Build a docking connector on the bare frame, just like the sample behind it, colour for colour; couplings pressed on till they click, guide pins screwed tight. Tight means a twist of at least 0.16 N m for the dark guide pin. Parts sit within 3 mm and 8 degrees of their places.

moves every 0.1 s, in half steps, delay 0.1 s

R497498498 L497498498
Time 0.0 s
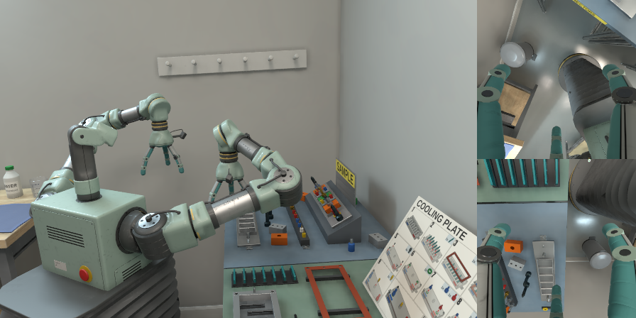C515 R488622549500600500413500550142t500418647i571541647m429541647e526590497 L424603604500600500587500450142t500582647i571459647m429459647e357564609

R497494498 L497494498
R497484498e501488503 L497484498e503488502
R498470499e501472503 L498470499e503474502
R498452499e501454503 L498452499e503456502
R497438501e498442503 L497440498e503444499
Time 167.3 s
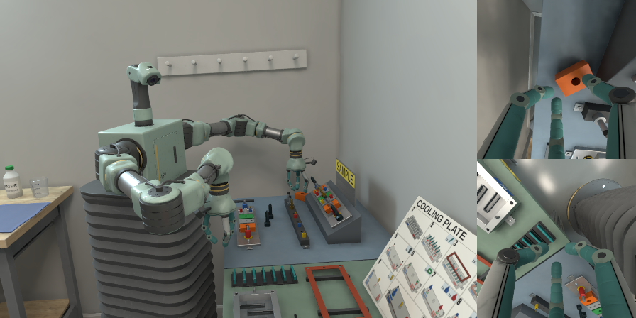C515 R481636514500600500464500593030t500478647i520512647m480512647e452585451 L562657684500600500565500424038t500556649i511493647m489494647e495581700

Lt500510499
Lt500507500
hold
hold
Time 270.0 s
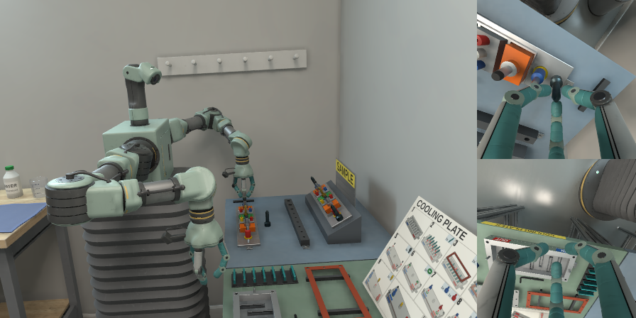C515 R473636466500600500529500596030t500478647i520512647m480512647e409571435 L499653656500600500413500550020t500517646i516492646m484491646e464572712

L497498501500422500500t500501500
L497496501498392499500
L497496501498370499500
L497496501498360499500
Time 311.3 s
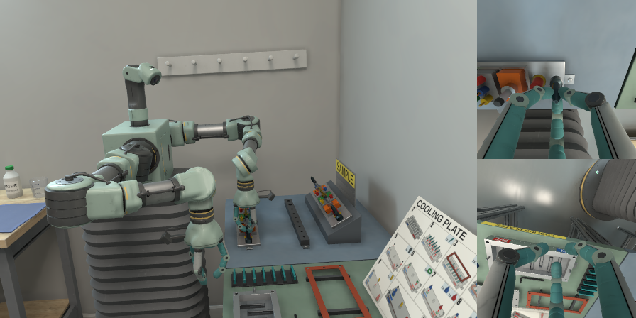C515 R473637466500600500529500596030t500478647i520512647m480512647e409572435 L501653569499600500542500409007t500512646i510492647m490495646e506573637

L501496503498660499500
L501496503500662500500i482518485m523508485
L502496501499662497500
L502496501499662497500
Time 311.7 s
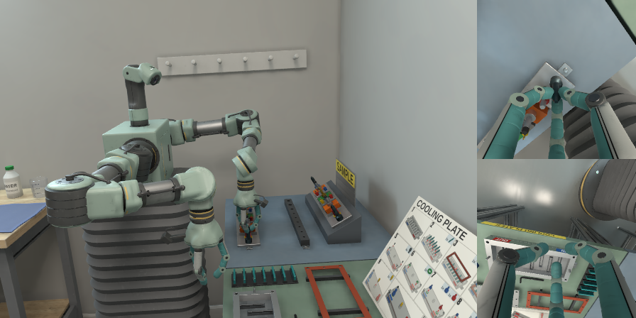C515 R473636466500600500529500596030t500478647i520512647m480512647e410572435 L500653570499600500459499409007t500512646i510493647m490495646e506567635

L502496501498662499500e496476486
L500496500498662499500
L500496500500662500500
L500496500498662499500m523507486
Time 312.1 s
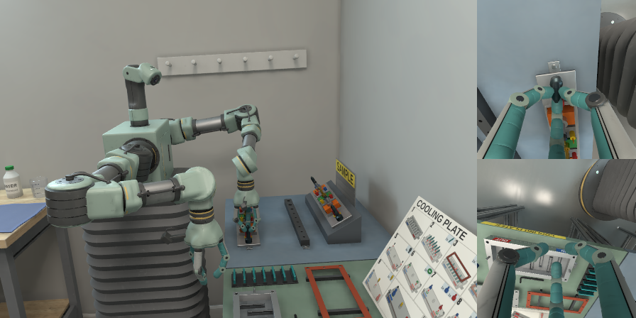C515 R473637466500600500529500596030t500478647i520512647m480512647e409572435 L501653570499600500404499471007t500512646i511493647m490495646e505563633

L500496500498662499500
L500496500498662499500
L498496499499654497500
L498496499501614498500
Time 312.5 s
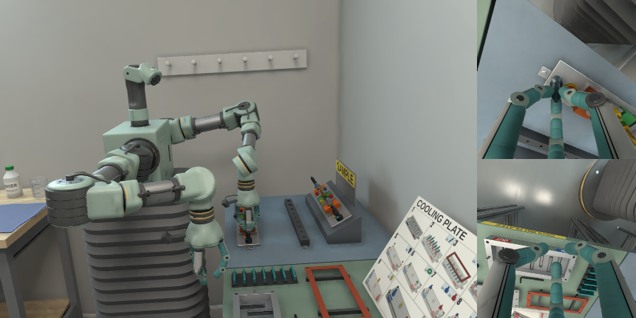C515 R473637466500600500529500596030t500478647i520512647m480512647e409572435 L501653570499600500416500554007t500512646i512495647m492494646e505559631

L496496500501568498500i479514485m520509487
hold
Li478513485m518510487
hold
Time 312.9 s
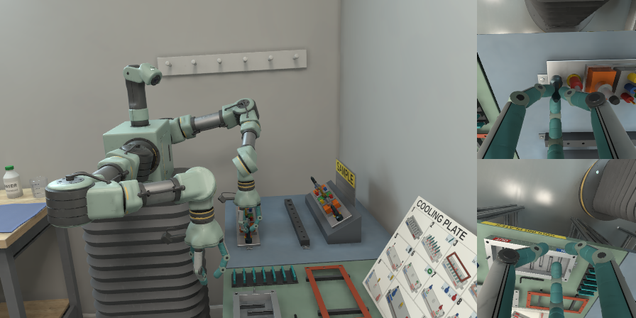C515 R473637466500600500529500596030t500478647i520512647m480512647e409572435 L501653570500600500451500587008t500512646i513496647m493493646e504557629

hold
Lt500487493i483510489m514508491
Lt500495498i494504497m505503497
Lt500501500i501500500m499500500
Lt500502500i502499500m499499500
Lt500503500i503499500m498498500
Lt500504499i504498499m497498499
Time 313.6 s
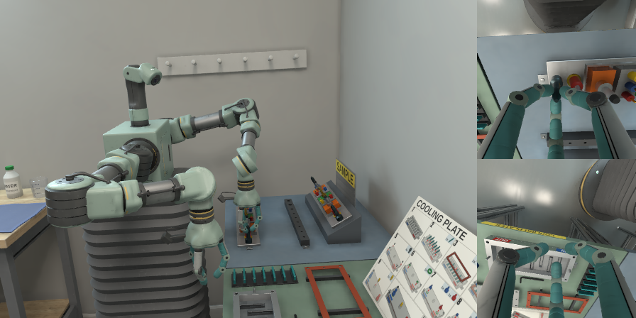C515 R473636466500600500529500596030t500478647i520512647m480512647e409572435 L501653569500600500453500588012t500514647i514494647m490493647e504556629

Li502497500m495498500
Lt500502500
L500498504500496500500
L498498503500480500500
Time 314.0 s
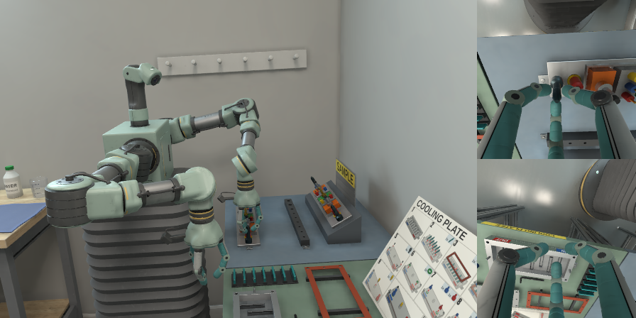C515 R473637466500600500529500596030t500478647i520512647m480512647e409572435 L501653569500600500452500588020t500518646i516492647m486491647e504556629

L499496502500458500500
L499496502500420500500
L499496502500386500500
L497496501500362500500
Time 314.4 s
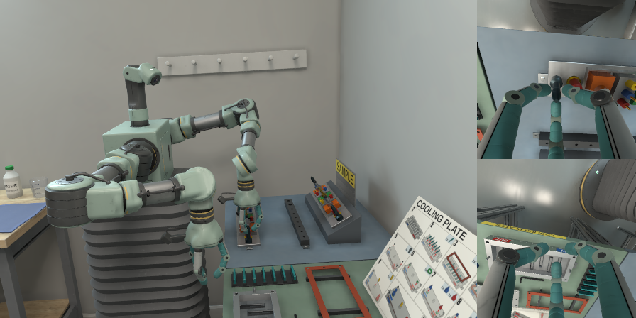C515 R473637466500600500529500596030t500478647i520512647m480512647e409572435 L501653569500600500438500578021t500518647i516491647m485490647e504557629

L496498503500352500500
L497498501500348500500
L498498503500346500500
L498498503500346500500
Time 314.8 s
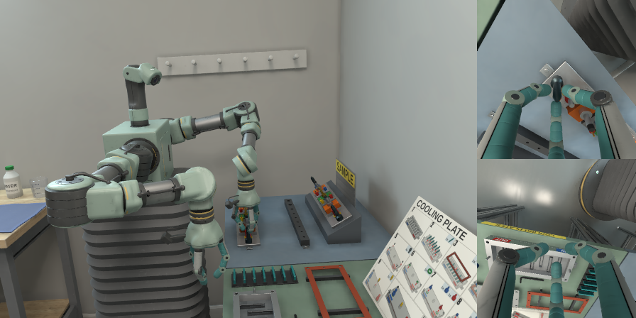C515 R473637466500600500529500596030t500478647i520512647m480512647e409572435 L501653569500600500401500515021t500518647i516491647m485490647e505560631

L498496503500346500500
L496498503500346500500
L497498501500346500500
L497498501500346500500
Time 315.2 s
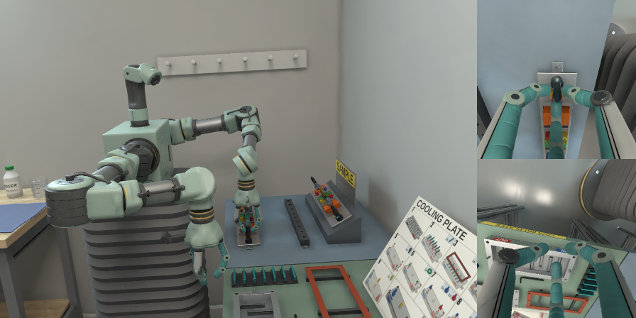C515 R473637466500600500529500596030t500478647i520512647m480512647e409572435 L501653570499600500421499438021t500518647i516491647m485490647e506564633

L499498502500346500500
L499496502501346498500e504542514
L498498503501354498500
L496498503501392498500
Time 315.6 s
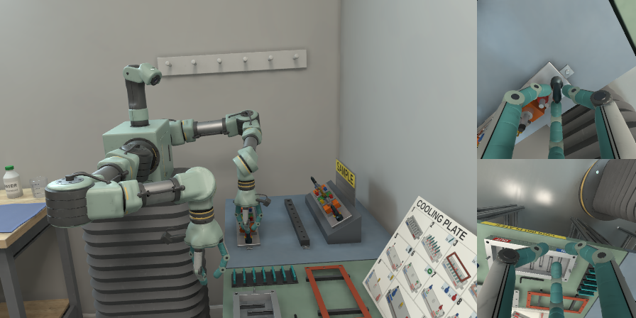C515 R473637466500600500529500596030t500478647i520512647m480512647e409572435 L501653569499600500491500400021t500518647i516491647m485490647e506569635

L496498503500436500500
L497498501
hold
hold
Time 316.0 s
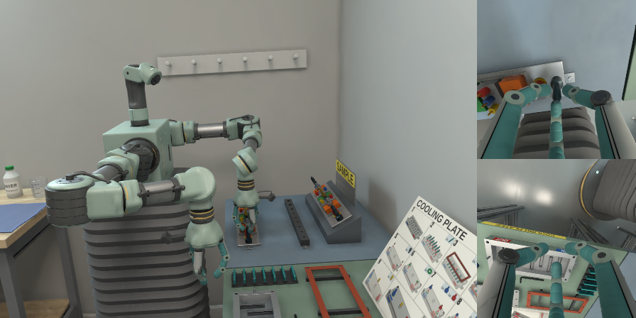C515 R473636466500600500529500596030t500478647i520512647m480512647e409572435 L501653570499600500537500407021t500518647i516491647m485490647e507573637

hold
Lt500496500i495502500m504503500
Lt500495500
Lt500495500i495502500m505503500
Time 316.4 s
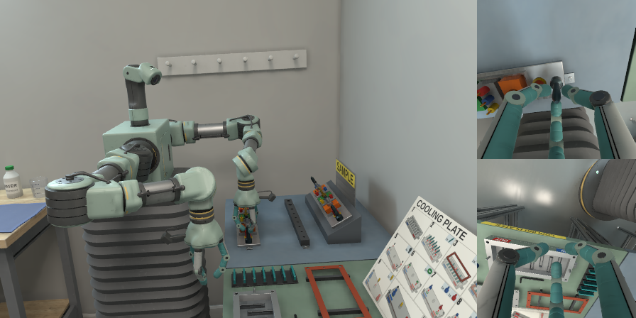C515 R473637466500600500529500596030t500478647i520512647m480512647e409572435 L501653569499600500538500408017t500516647i514492647m486492647e507574637

Lt500495500i495503500m505503500
Lt500495500i495503500m500501500
Lt500496497i494504496m507504496
Lt500487492i483510488m518511488
